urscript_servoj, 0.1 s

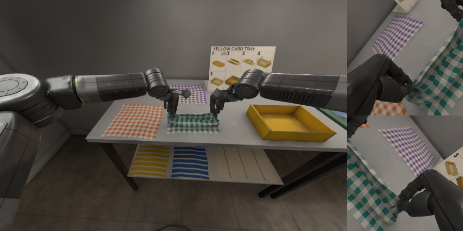R joints 126 40 -120 94 87 -46 38, 609 -167 910, 0 0 -100, 94 34 0, 0, tips 16 39 125, 22 53 126, 7 53 127, -13 47 121, -28 49 109. L joints 115 24 -103 89 76 -58 52, 607 33 908, 0 1 -100, -94 34 0, 0, tips 16 -39 124, 21 -51 126, 4 -50 125, -12 -47 122, -28 -49 109. Torso joints 184. Base. Head 3 32. Camera 166 4 1273, 75 5 -66, 5 -100 -1
servoj([2.2011, 0.6919, -2.0887, 1.6418, 1.5203, -0.8031, 0.6681]) # right
rq_move(255) # right
set_thumb([0.016, 0.039, 0.125]) # right
set_index([0.022, 0.053, 0.126]) # right
set_middle([0.007, 0.053, 0.127]) # right
set_ring([-0.013, 0.047, 0.121]) # right
set_little([-0.028, 0.049, 0.109]) # right
servoj([1.9994, 0.4218, -1.7955, 1.5459, 1.3187, -1.0190, 0.9009]) # left
rq_move(255) # left
set_thumb([0.016, -0.039, 0.124]) # left
set_index([0.021, -0.051, 0.126]) # left
set_middle([0.004, -0.050, 0.125]) # left
set_ring([-0.012, -0.047, 0.122]) # left
set_little([-0.028, -0.049, 0.109]) # left
set_torso([0.184])
set_base([0.000, 0.000, 0.0000])
set_head([0.0526, 0.5587])

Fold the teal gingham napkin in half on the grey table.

servoj([2.2659, 0.7130, -2.0811, 1.6875, 1.5582, -0.8503, 0.6673]) # right
rq_move(254) # right
set_thumb([0.021, 0.079, 0.104]) # right
set_index([0.019, 0.030, 0.115]) # right
set_middle([0.005, 0.038, 0.119]) # right
set_ring([-0.013, 0.047, 0.122]) # right
set_little([-0.028, 0.050, 0.109]) # right
servoj([2.0492, 0.4369, -1.7733, 1.5866, 1.3582, -1.0664, 0.9069]) # left
set_thumb([0.020, -0.075, 0.105]) # left
set_index([0.018, -0.029, 0.116]) # left
set_middle([0.005, -0.041, 0.120]) # left
set_ring([-0.012, -0.048, 0.122]) # left
set_little([-0.028, -0.050, 0.109]) # left
set_base([0.000, 0.000, -0.0001])
